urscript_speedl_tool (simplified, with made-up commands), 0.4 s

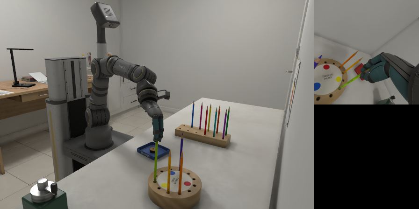R 6 282 616, 5 97 -22, 22 -23 -95, 0, tips 12 33 104, 20 45 105, 6 47 105. Base. Camera 1252, 1 28 96, 100 -3 0

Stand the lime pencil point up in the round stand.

speedl(in_tool([-0.009, -0.001, 0.049, 0.00, 0.00, 0.00]), a=5)
rq_move(255)
set_thumb([0.000, 0.000, 0.000])
set_index([0.000, 0.000, 0.000])
set_middle([0.000, 0.000, 0.000])
set_base([0.000, 0.000, 0.000])
